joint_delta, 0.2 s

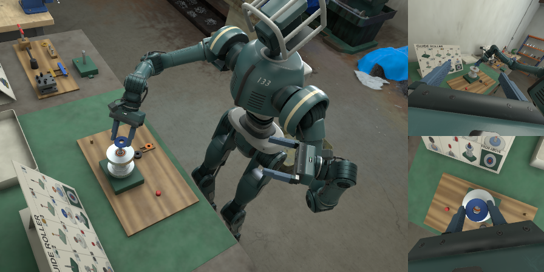R joints 64 31 -53 93 -121 85 18, 578 -117 208, 40 25 -88, 52 -85 0, 50. L joints 5 38 54 132 -65 84 -15, 328 307 423, 62 -78 -7, -78 -62 6, 110. Torso joints 481. Base. Camera 918 606 1095, -50 -48 -72, -79 59 15

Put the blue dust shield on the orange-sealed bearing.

R504487496479494492494490
